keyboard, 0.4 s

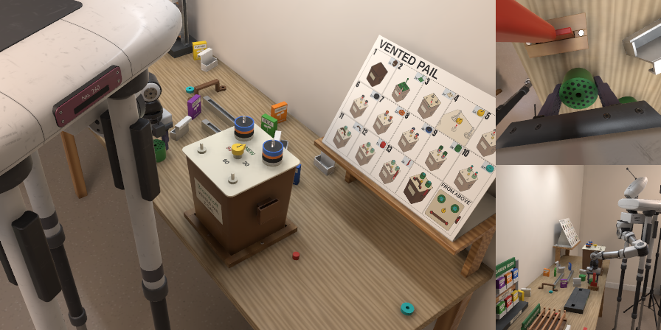R -262 1086 1326, 1 100 -1, 77 0 64, 58. Base. Camera 1117, 1 65 76, 100 -1 0

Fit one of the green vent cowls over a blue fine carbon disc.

> d12 r84 s1 q1 x3
